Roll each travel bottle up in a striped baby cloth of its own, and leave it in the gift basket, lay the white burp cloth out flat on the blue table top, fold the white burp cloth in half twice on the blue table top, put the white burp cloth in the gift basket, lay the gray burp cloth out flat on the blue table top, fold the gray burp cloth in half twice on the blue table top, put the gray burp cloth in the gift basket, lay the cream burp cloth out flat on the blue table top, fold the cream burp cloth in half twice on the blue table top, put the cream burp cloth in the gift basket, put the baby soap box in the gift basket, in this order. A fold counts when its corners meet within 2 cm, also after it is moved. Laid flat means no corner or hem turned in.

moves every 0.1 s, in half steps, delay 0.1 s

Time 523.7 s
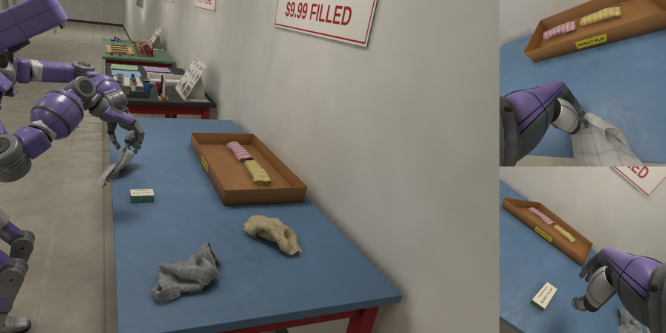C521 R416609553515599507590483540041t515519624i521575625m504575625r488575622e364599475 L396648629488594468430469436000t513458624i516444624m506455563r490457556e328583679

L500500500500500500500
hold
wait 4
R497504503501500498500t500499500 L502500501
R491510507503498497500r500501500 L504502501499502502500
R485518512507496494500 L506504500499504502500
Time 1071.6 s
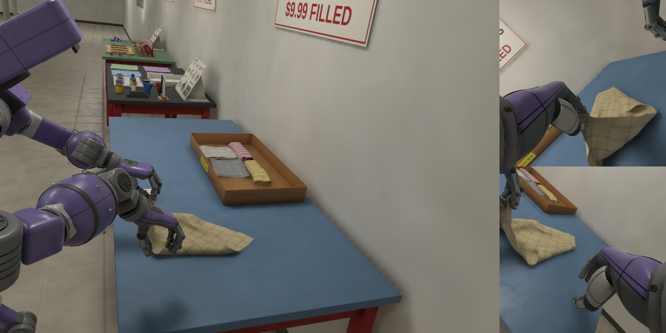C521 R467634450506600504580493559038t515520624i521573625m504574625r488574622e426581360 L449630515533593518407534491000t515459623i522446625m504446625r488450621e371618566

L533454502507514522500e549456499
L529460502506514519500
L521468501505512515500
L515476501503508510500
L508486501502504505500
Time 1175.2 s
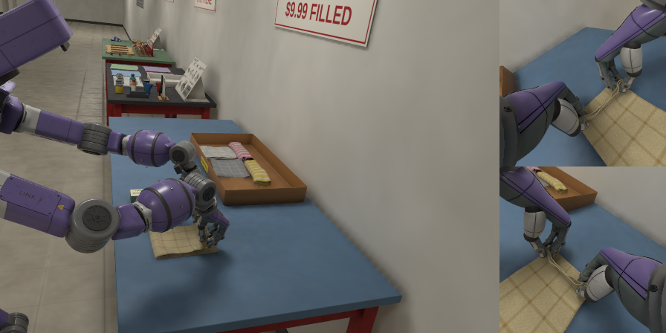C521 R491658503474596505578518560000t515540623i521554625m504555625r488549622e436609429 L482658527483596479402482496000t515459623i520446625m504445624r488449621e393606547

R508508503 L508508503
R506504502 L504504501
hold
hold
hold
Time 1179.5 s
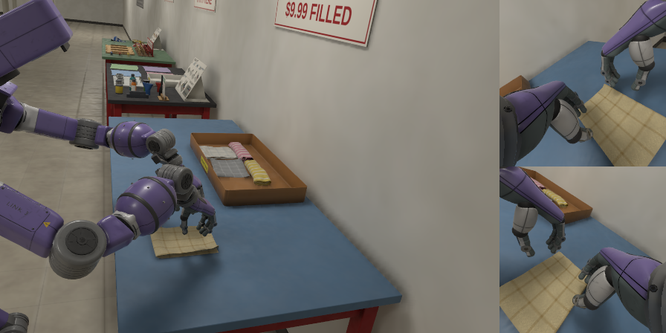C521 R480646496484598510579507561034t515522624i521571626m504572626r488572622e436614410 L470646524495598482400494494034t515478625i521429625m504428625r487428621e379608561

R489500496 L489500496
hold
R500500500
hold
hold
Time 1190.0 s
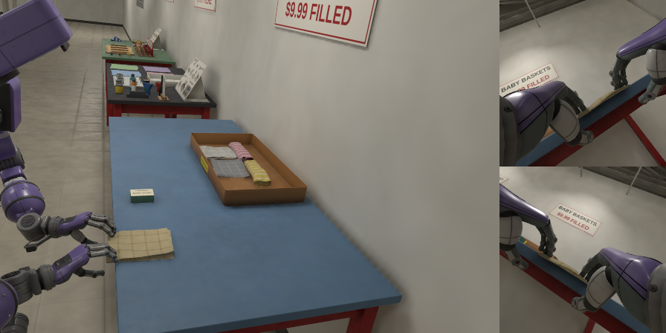C521 R426669476568552552541414532041t515519624i521574626m504575626r487573622e379642372 L416669504585552505448586497042t515481624i521424626m504424625r487427621e316636553

R504494501t500504499i500496499m500498499r500496500 L506496502t500497501i500505500m500505500r500503500
R504494501t500501500i500498500m500499500r500498500 L506496502t500498500i500504500r500504500
R505494504t500503500i500496500m500495500r500497500 L506494502t500496500i500505500m500505500
R505494504m500496500 L504492499i500504500m500505500
R504492501t500504500i500496500m500495500r500498500 L505490498t500498500i500502500m500501500r500503500
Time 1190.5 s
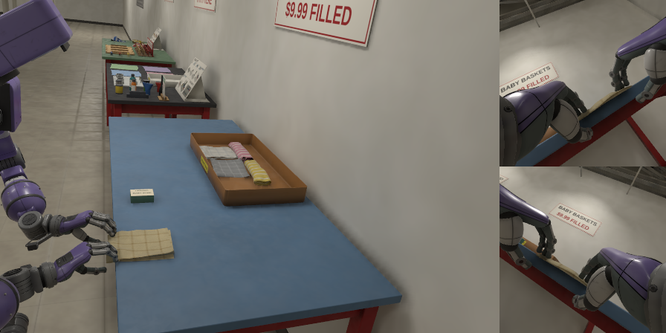C521 R427668477568552553541414532032t515523624i521569625m504570625r487569622e379642372 L417668504585552505448586497030t515475624i521430625m504430625r487432621e316636553

R503490499t500501500i500499500m500499500r500496500 L505490498i500501500m500501500r500501500
R503490499t500506499i500496499m500498499r500494500 L505488498t500497500i500502500m500501500r500503500
R506492502t500502500i500498500m500498500r500499500 L509490499t500493498i500505499m500503499r500504500
R509494503t500502500m500499500r500497499 L513494500t500497500i500504500m500503500r500502500
R511494506t500498501r500500499 L515496501t500499500i500501500m500501500r500503500
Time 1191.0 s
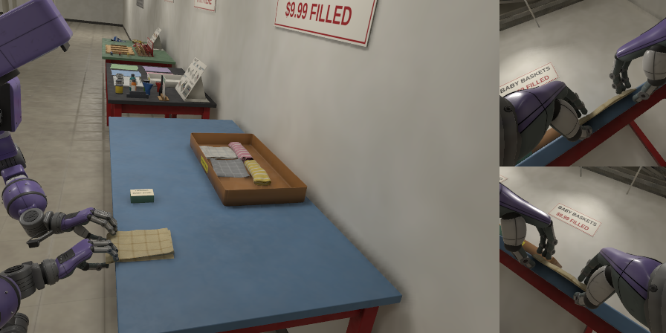C521 R428666477568552552541414532023t515528624i521565625m504566625r487564622e380641371 L419665504585552505448585497019t515469623i521436625m504433625r487436621e317636553

R511496506t500503500i500497500m500496500r500498500 L515496499t500495499i500502499m500501500
R507496505t500504500i500495500r500497500 L511494500t500499500i500503500m500503500r500503500
R502496501t500505500i500495500m500496500r500496500 L504494499t500498501i500503501m500504501r500503500
R497496501t500504500i500495500m500496500r500495500 L501496498i500503501m500504500r500504500
Rt500504500i500495500m500496500r500495500 L499500497t500497500i500505500m500505500r500505500
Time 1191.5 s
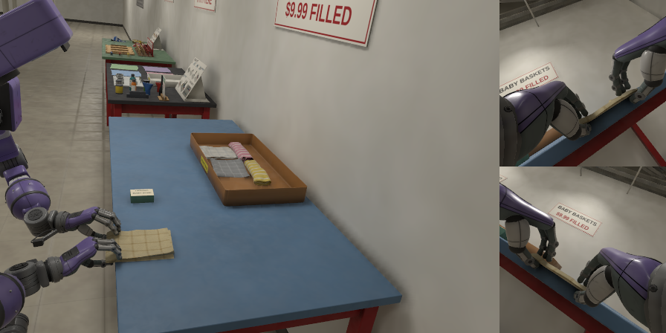C521 R429664478568552553541414532015t515531624i521560625m504562625r487560621e380642372 L421664504585552505448585497016t515469624i521438626m504437626r487440621e318637553

R497500501t500504500i500495500m500495500r500495500 L499502497t500494500i500506500m500506500r500505500
R496500501t500504500i500494500m500495500r500495500 L499502497i500506500r500505500
R496496501t500504500i500494500m500495500r500495500 L499496497t500495500i500506500m500505500r500505500
R497492501t499504500i500493499m500495500r500495500 L501490498t500493499i500507499m500506499r500505500
R500492500t499505500i500492498m500495500r500495500 L500492500t500493499i500508498r500505500
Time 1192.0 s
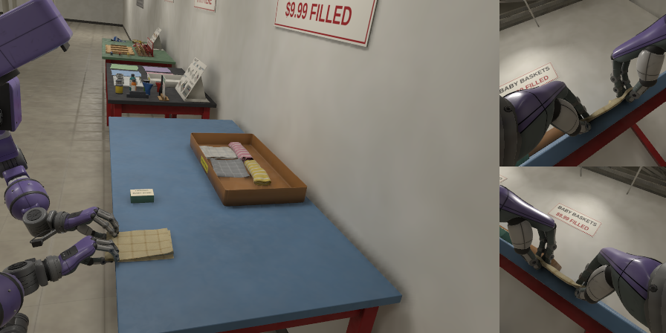C521 R429664478568552552541414532003t515536625i521554626m504555626r487552622e380642372 L420664503585552505448585497004t515464625i521446626m504444626r487448622e317637553

Rt500507500m500494500r500496500 L500496500t500492499m500506499r500504500
Rt500503499m500494499r500497500 Lt500496499i499503499m500506500r500503500
Rt501509497i499495498m500497498 Li499503499m500506499
Rt501517495i499491497m500495497 Lt500492498i499505499m500503499
Rt502523492i498487495m500494496 Lt501484495i499508497m500504497
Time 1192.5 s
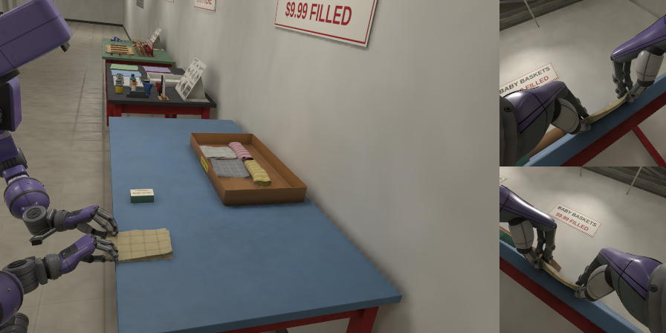C521 R429663478568552553541414532001t515535626i521551626m504552626r487547622e380641372 L420663503585552505448585497002t515465626i521447626m504448627r487453622e317637553

Rt502524492 Lt502478492i499512495m501506496
Lt502475491i499512495m501507496
hold
hold
R502494501499500502500 L502494501499502502500
R506488502499500504500 L504488501499504504500t501481494i499508497m500506497
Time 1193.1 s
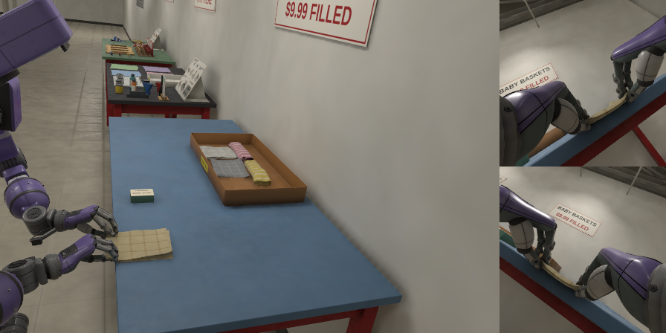C521 R429663478567552552541415532000t514536626i520551626m503552626r487547622e380641372 L420663503585552504448585497001t515464626i521450626m504447626r487453622e317637553

R509478503495502507500 L507480505499506508500t501484496i499506498m500505498
R511472504494502511500 L511472506498508512500t501485496m500504498
R516466508490500516500 L516466508498508516500
R523462508489498517500 L520462509497506520500
R526460511488496521500e545490504 L524460509496504524500e531476532
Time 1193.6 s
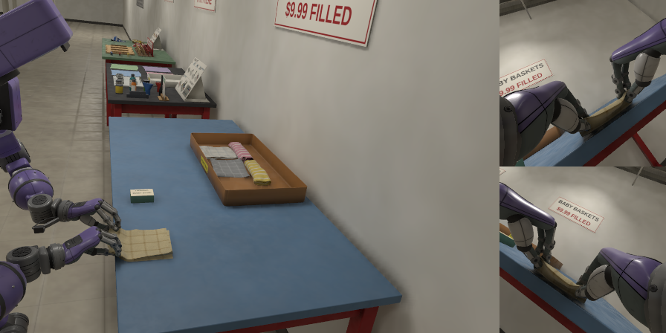C521 R432656479562561549549421536000t514536626i520551626m503552626r487547622e383641372 L423656504579561499439579499001t515464626i521448626m504447627r487453622e319632559

R526462510487496523500e559486507 L526462510495502526500
R526462510487496523500e566482511 L526462510497502526500
R526462511487494525500 L526462511497502526500
R524462511487494525500 L524462511494502528500
R524462509487496525500 L522462510494502528500
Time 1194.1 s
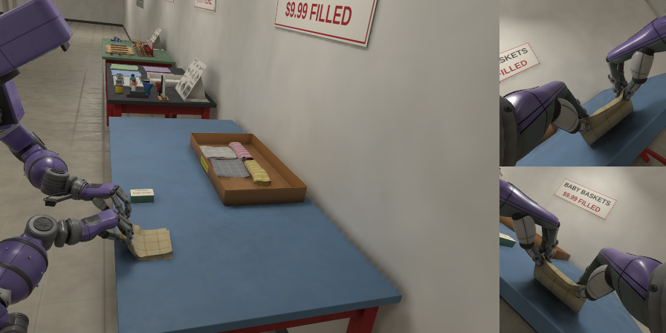C521 R438646482544579543563439548000t514536626i520551626m503552626r487547622e399636375 L430646507561579494421561497001t515464626i521448626m504447627r487453622e331625567

R523462508487496525500 L521462508494502528500t501484495i500508497m501505497
R520464509489496526500 L521464508494502528500t501485496
R520464509489498526500 L519462507494502528500m500505498
R518462509487498525500 L519462507494502528500t501483495
R518458509487498525500 L519460507494502528500m500506498
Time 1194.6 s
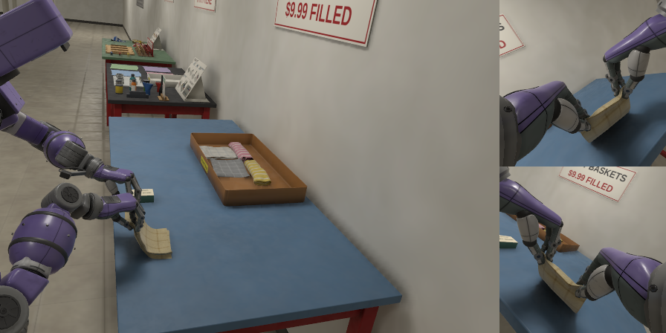C521 R443637484526590535572458555000t514536626i520551626m503552626r487547622e416629383 L434637509542590490409542497001t515464626i522449626m504447627r487453622e346616571

R517458506489498526500 L517460506492502527500t501484496
R514458507489498524500e551462536 L515458505493502525500t501483495
R514458507489498524500 L513458505493502525500t501484495
R515456505489498524500 L513456505493500525500
R513458505488500521500 L513456505495500526500e549462499
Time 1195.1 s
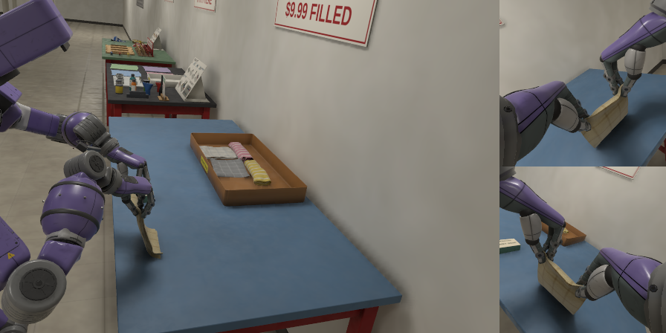C521 R446626486505597525578480559000t514536626i520551626m503552626r487547622e428620393 L437627510520597483402520496001t515464626i522449626m504448627r487453622e358608572

R509456505488500521500 L511456504496500524500e548460496
R505456504488500521500 L508458503498502523500
R504460501488500517500 L504462499499502521500
R504468501489500513500 L503466499499500519500
R504474501492500510500e518468519 L503474499499500515500
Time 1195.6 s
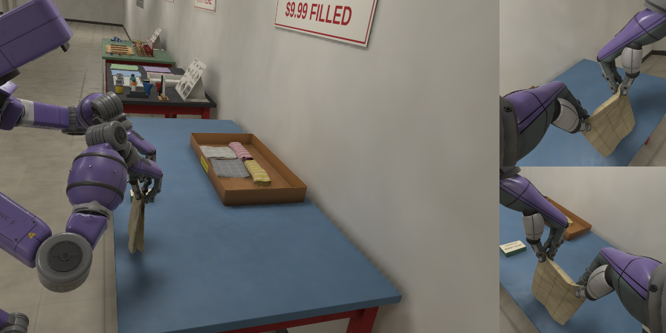C521 R447616486488598514580501560000t514536626i520551626m503552626r487547622e436611403 L439616510500598481400499497001t515464626i522450626m504448627r487453622e370599571

R501482503495500509500e514470507 L502482501501500509500
R500490500 L500490500501500504500
hold
hold
hold
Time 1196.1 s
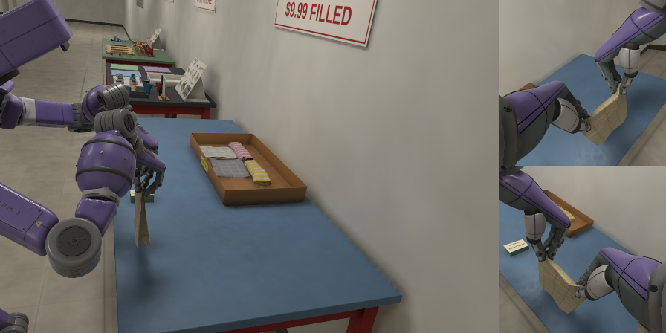C521 R447612486483598511579507560000t514536626i520551626m503552626r487547622e438607404 L439612510494598481400493497001t515464626i522450626m504448627r487453622e372597570

hold
hold
hold
hold
hold
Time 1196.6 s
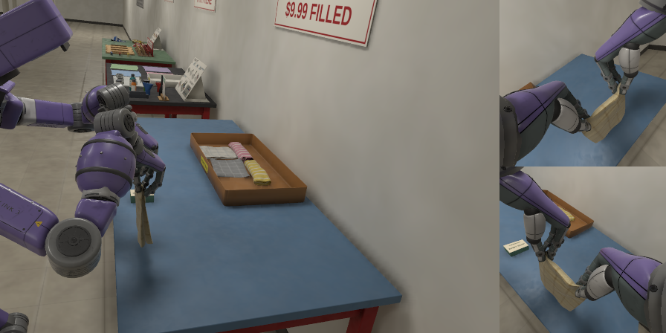C521 R447612486483598511580507560000t514536626i520551626m503552626r487547622e438607404 L439612510494598481400493497001t515464626i522450626m504448627r487453622e372597570

hold
hold
B502502500
B505505500
B508510500
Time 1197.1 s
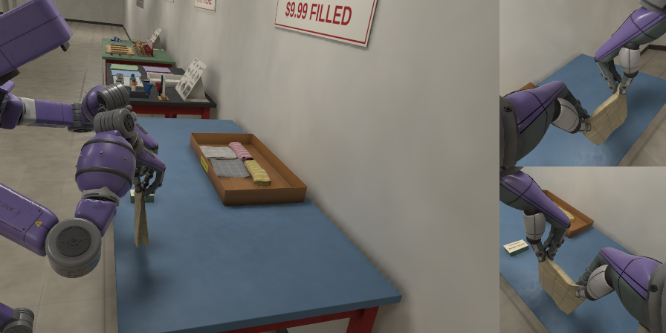C521 R448612486483598512580507560000t514536626i520551626m503552626r487547622e439607405 L439612511494598481400493497001t515464626i522450626m504448627r487453622e373597571

B512514500
B515518500
B519521500
B522525500
B525528500
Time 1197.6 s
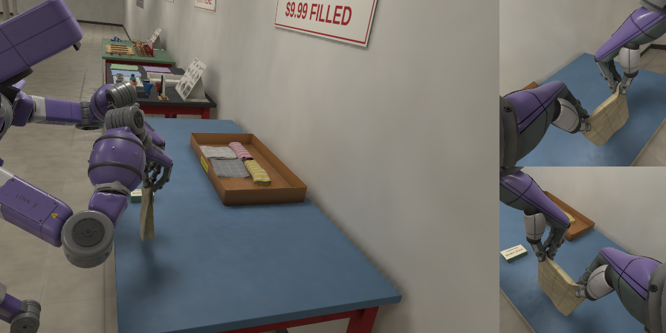C521 R453612499483598512580507560000t514536626i520551626m503552626r487547622e443607417 L444612523494598481400493497001t515464626i522450626m504448627r487453622e377597583

B527531500
B529534501
B531536501
B533538500
B534539500
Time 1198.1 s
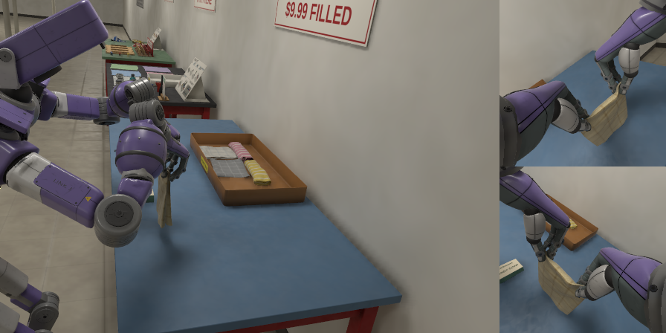C521 R461612522483598512579507560000t514536626i520551626m503552626r487547622e452607439 L452612546494598481400493496001t515464626i522450626m504448627r487453622e386597606

B534539500
B534539500
L500500500 B534539500
B533538501
B532537501
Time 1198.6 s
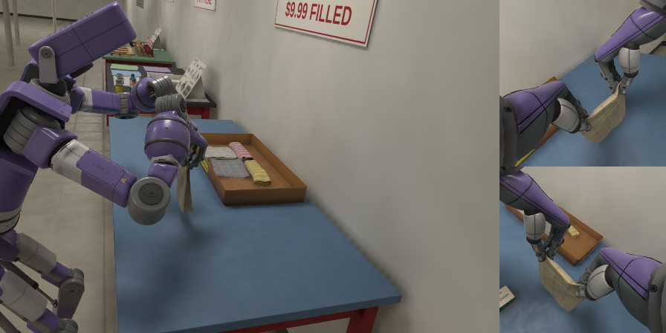C521 R471613548483598511579507560000t514536626i520551626m503552626r487547622e462607465 L462613572494598481400493496001t515464626i522450626m504448627r487453622e395597631

B531536500
B529534500
B528532500
B526529500
B523526500
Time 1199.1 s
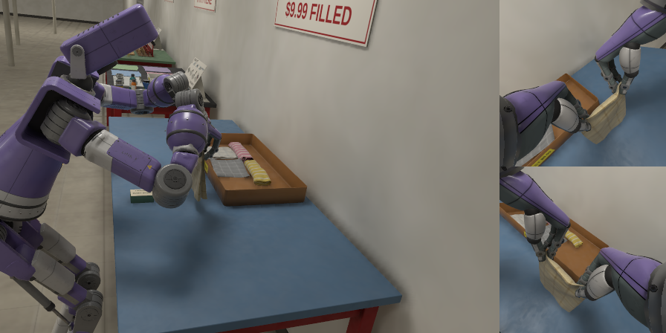C521 R478612568483598511579507560000t514536626i520551626m503552626r487547622e470607487 L470613592494598481400493496001t515464626i522450626m504448627r487453622e404597653

B519522500
B516519500
B512514500
B509510500
B505506500
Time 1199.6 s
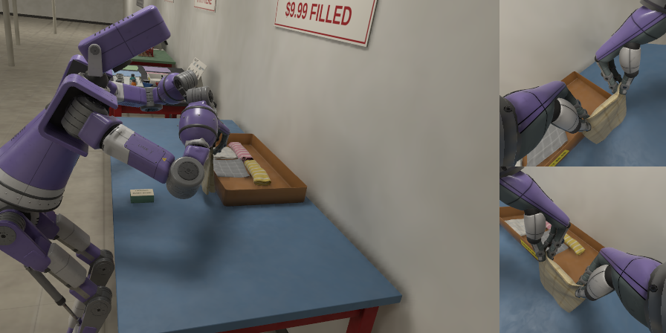C521 R483613581483598511579507560000t514536626i520551626m503552626r487547622e474607498 L475613605494598481400493496001t515464626i522450626m504448627r487453622e408597664

hold
hold
hold
hold
hold
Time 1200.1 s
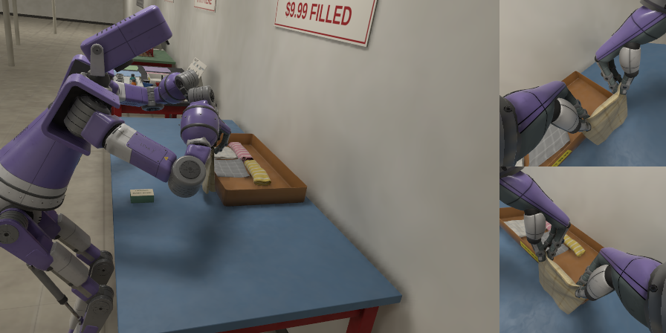C521 R483612581483598511579507560000t514536626i520551626m503552626r487547622e474607499 L475613605494598481400493496001t515464626i522450626m504448627r487453622e408597665

hold
hold
hold
hold
hold
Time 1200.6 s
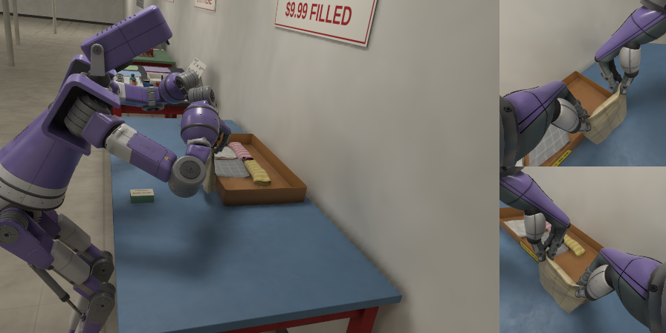C521 R484613581483598511579507560000t514536626i520551626m503552626r487547622e474607499 L475613605494598481400493496001t515464626i522450626m504448627r487453622e408597665

hold
hold
R506502502 L506502502
R511504504499500502500 L511504504499500502500
R516506508 L516506508
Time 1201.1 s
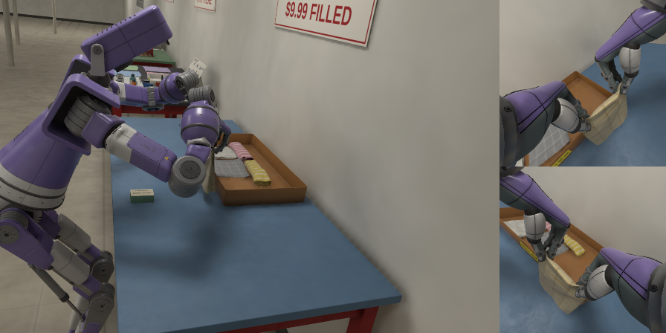C521 R484613582483598511579507560000t514536626i520551626m503552626r487547622e474607499 L476613606494598481400493496001t515464626i522450626m504448627r487453622e408597665

R520508509499500504500 L522508510499500504500
R526510510499500504500 L526510512499500504500
R532512512499500504500 L531512514499498504500
R533514514499500504500 L533514514499498504500
R531516514498500506500 L531516514498500506500
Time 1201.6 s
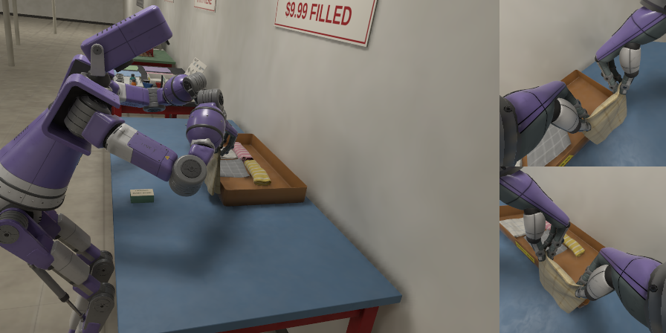C521 R491615584479597510579510560000t514536626i520551626m503552626r487547622e475607502 L482615609491597479401490496001t515464626i522449626m504448627r487453622e411598663

R532516512 L532516512498500506500
R532516512499500504500 L532516512499500504500
R532518512497500503500 L532518512499500504500
R529520513496502505500 L529518513499500504500
R530520511498502506500 L529518513501498504500
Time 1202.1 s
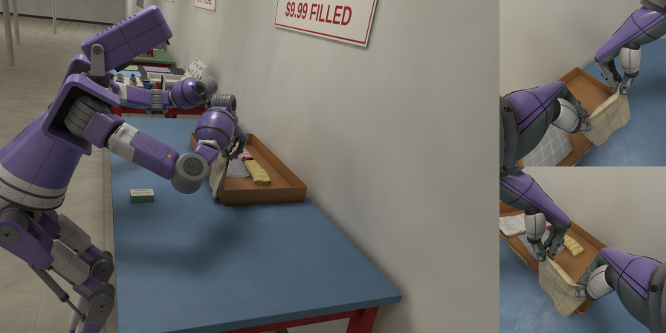C521 R500620588475596508579516560000t514536626i520551626m503552626r487547622e475607506 L491620612486596477401484496001t515464626i522449626m504448627r487453622e415599660

R530520511499500504500 L530520511501498504500
R531520509499500502500 L530520511499500504500
R531520509499500502500 L530520511499500504500
R528520510499500504500 L530520511
R528520510 L529522508501500503500
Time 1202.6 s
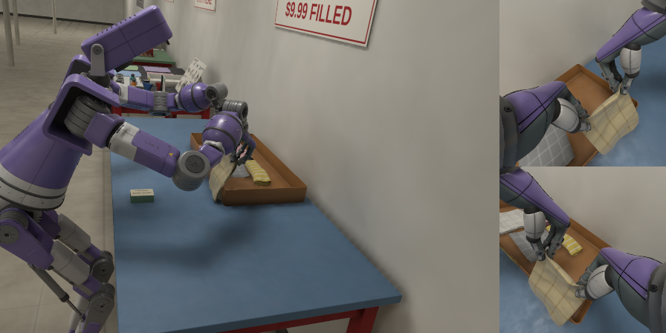C521 R507626591471596506578520560000t514536626i520551626m503552626r487547622e475607510 L499626615482596477402481496001t515464626i522449626m504448627r487453622e419600656

R528522510497500501500 L528522510
R528522510 L528522510499500502500
R529524508499500502500 L528522510499500502500
R527522508 L527522508
R523520508 L524520509
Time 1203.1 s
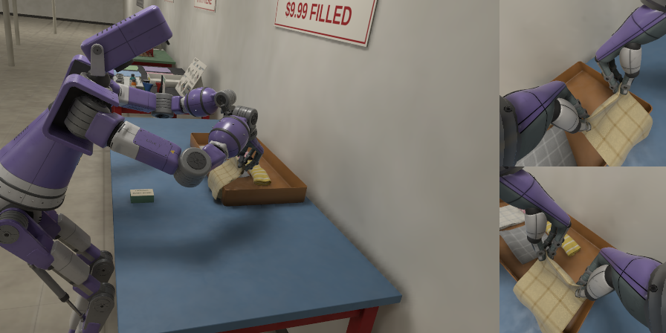C521 R514631593469595505577522560000t514536626i520551626m503552626r487547622e475606515 L505631617480595476402478496001t515464626i522449626m504448627r487453622e424600652

R521518508498500499500 L521518508500500500500
R515514506 L515514506
R511508504 L509510503
R506504500 L506504502502500501500
hold
